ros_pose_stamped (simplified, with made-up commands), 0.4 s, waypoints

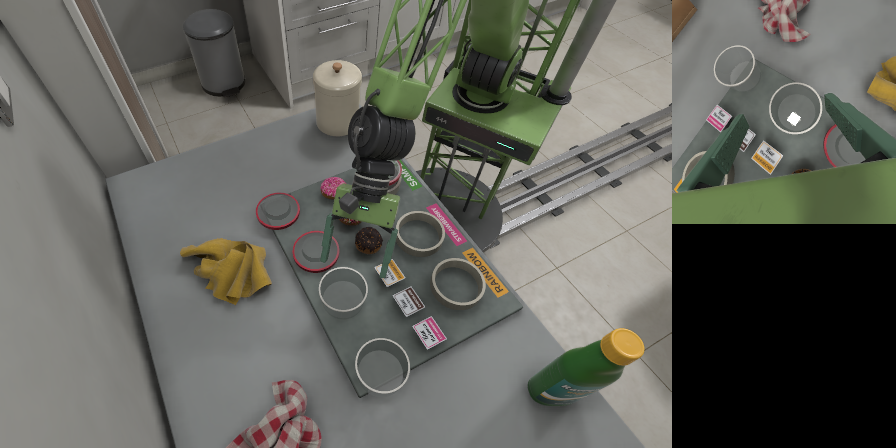R 852 27 136, 61 18 -77, 28 -96 0, 104. Camera 1205 221 834, -48 -32 -82, -55 84 0
pose: {position: {x: 0.8523, y: 0.0268, z: 0.1361}, orientation: {x: -0.931, y: -0.133, z: -0.336, w: 0.049}}
gripper: {position: 0.1040}

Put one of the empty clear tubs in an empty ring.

pose: {position: {x: 0.8399, y: 0.0097, z: 0.1159}, orientation: {x: -0.931, y: -0.133, z: -0.336, w: 0.049}}
